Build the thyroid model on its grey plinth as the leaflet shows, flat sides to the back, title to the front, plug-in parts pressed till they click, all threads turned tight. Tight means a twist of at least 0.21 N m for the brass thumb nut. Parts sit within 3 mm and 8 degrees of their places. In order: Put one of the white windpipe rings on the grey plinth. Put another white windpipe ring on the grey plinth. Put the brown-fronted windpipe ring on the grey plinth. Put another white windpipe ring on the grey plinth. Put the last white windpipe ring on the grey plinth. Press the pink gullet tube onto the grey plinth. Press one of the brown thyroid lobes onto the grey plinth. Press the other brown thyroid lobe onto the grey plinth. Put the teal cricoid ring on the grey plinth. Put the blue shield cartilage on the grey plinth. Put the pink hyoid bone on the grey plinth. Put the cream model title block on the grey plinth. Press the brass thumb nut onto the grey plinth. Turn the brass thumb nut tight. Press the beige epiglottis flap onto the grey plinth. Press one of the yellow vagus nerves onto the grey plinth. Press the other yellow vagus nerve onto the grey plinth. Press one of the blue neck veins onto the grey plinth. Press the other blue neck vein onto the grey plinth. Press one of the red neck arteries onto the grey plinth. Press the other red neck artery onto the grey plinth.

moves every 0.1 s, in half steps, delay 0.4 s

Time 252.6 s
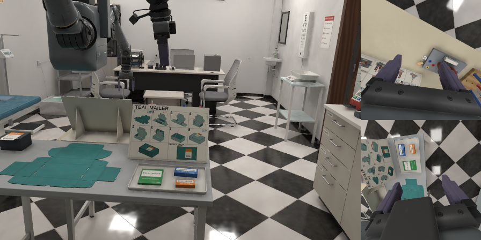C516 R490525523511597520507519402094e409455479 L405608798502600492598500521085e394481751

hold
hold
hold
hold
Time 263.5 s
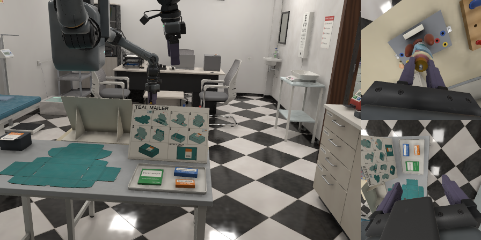C516 R496525530510597520513519403094e420455481 L457622770500600500566500425029e396515755

L499500499500614500500
L499500499499610501510
L500500500499588501509
L499500501500562500500
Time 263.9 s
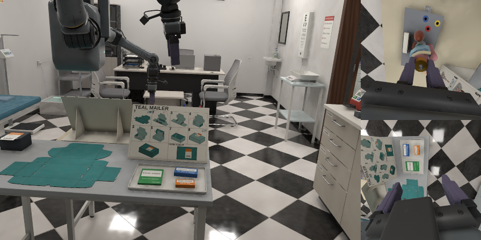C516 R496525530510597520513519403094e420455481 L457622770500600500484500401029e396515755

L499500501500534500500
hold
hold
hold
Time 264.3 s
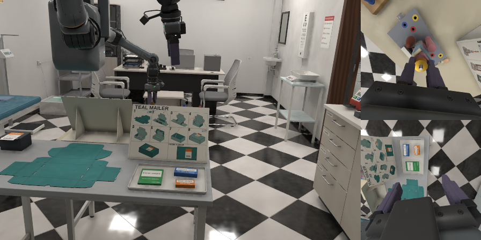C516 R496525530510597520513519403094e420455481 L457622770500600500418500442029e396515755

hold
L500500500500480500500
L500500500500456500500
L499500499500428500500
L500500497500404500500
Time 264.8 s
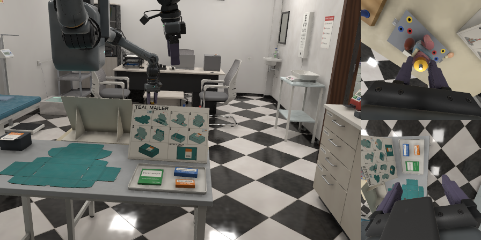C516 R496525530510597520513519403094e420455481 L457622770500600500411500455038e396515755

L501500499500392500500
L500500500500390500500
L499500499500390500500
L500500497500390500500
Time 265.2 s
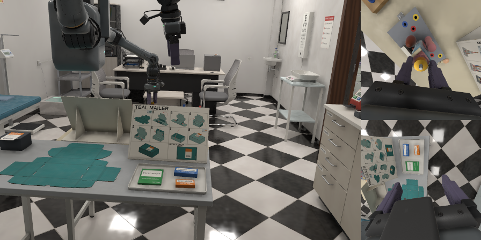C516 R496525530510597520513519403094e420455481 L457622770500600500424500435038e396515755

L501500499501388501500
L500500500501390501500
L501500499500390500500
L501500499500390500500
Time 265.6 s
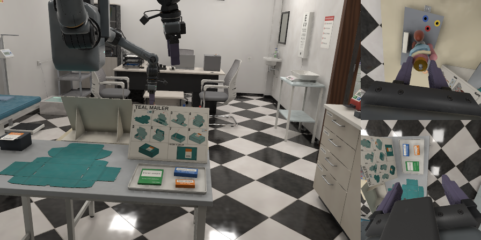C516 R496525530510597520513519403094e420455481 L457622770500600500506500400038e396515755

L500500500500390500500
L501500501500390500500
L501500501500390500500
L501500499500390500500
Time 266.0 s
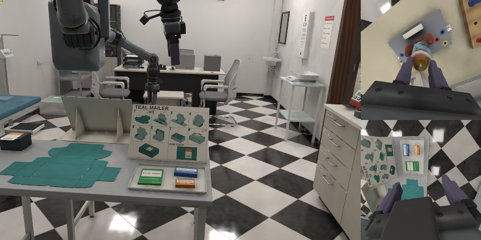C516 R496525530510597520513519403094e420455481 L457622770500600500579500439038e396516755

L501500499500390500500
L500500503500388500500
L500500503500390500500
L500500500499390501500
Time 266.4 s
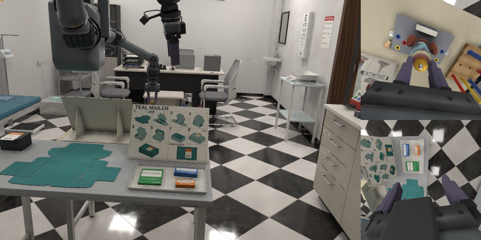C516 R496525530510597520513519403094e420455481 L457622770500600500598500519038e396516754

L500500500499390501500
L501500501500390500500
L499500501501388501500
L499500501501394501462
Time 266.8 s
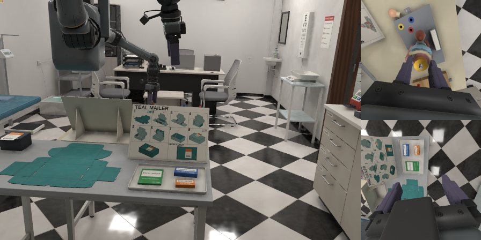C516 R496525530510597520513519403094e420455481 L458622770500600500550500586038e396516754

L499500501500414500500
L499500501500438500500
L499500501500468500500
L500500500500490500500
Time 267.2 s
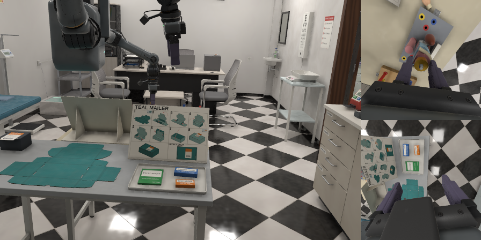C516 R496525530510597520513519403094e420455481 L457622770500600500468500595038e396517754

hold
hold
hold
hold
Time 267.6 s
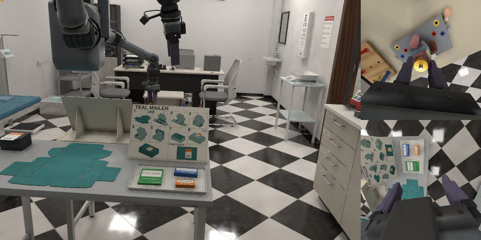C516 R496525530510597520513519403094e420455481 L457622770500600500428500569030e396517754

L500500500500520500500
L500500500500544500500
L501500499500572500500
L501500499500598500500
L501500499499608499500
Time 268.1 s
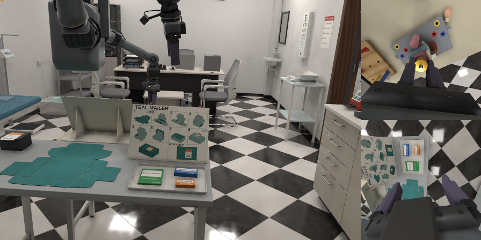C516 R496525530510597520513519403094e420455481 L457622770500600500429500570027e396517754

L501500499499610499500
L501500499500610500500e504492501
L501500499499610499500
L501500499499612499500
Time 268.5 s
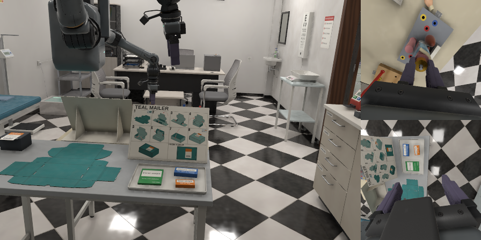C516 R496525530510597520513519403094e420455481 L457622770500600500482500598027e396517754

L501500499500612500500
L500500497499610499500
L500500497499610499500
L500500497500610500500
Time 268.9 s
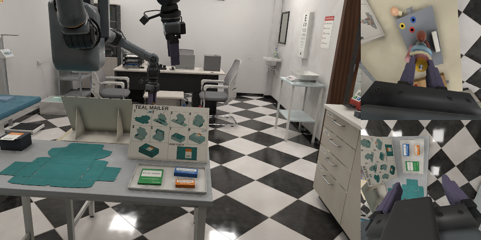C516 R495525530510597520513519403094e420455481 L457623770500600500562500578027e396516754

L500500497500610500500
L500500497497610500500
L500500497497610500500
L500500497500610500500
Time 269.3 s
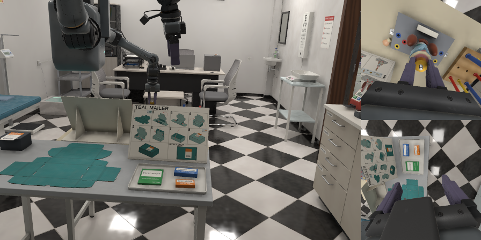C516 R496525530510597520513519403094e420455481 L457623770500600500600500505027e396516755

L499500499500612500500
L499500499499612501500
L499500499499610501500
L499500499500610500500
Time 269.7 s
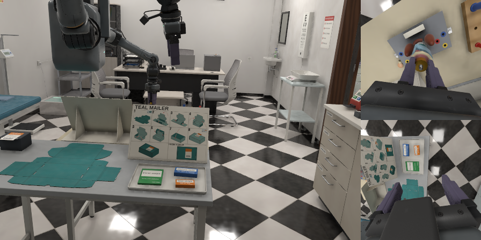C516 R496525530510597520513519403094e420455481 L457623770500600500577500436027e396516755

L499500499499610501500
L500500500499610501500
L500500500499606501511
L500500500499586501500
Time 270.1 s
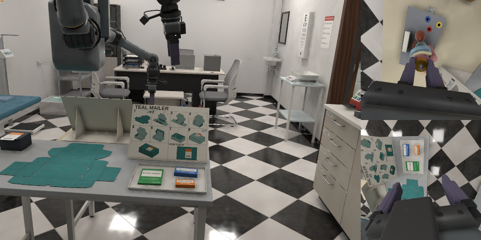C516 R496525530510597520513519403094e420455481 L457623770500600500492500400027e396516755

L500500500500562500500
L500500500500534500500
L500500500499510501500
hold
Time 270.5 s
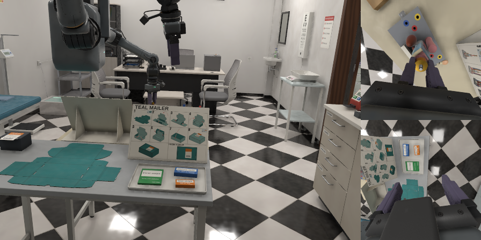C516 R496525530510597520513519403094e420455481 L457623770500600500422500437027e396516755

L500498500
hold
hold
hold
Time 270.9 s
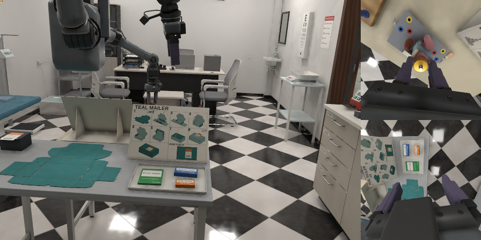C516 R496525530510597520513519403094e420455481 L457623770500600500411500455038e396516755

L500500500500480500500
L500500500500456500500
L500500500500428500500
L499502499500404500500
L499502499500392500500
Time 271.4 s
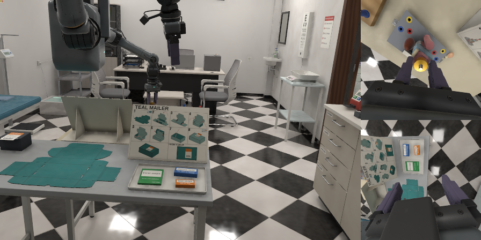C516 R496525530510597520513519403094e420455481 L457623770500600500411500455038e396516755

L500500500500390500500
L500498500500390500500
L500500497501390501500
L501500499501390501500
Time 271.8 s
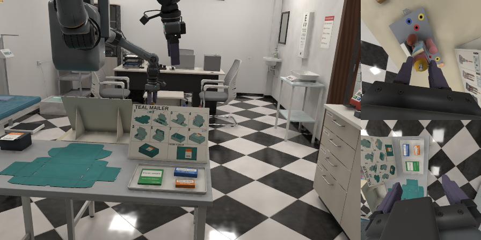C516 R496525530510597520513519403094e420455481 L457623770500600500446499416038e396516755

L501500499500390500500
L500500500500390500500
L500500500500390500500
L501500499500390500500
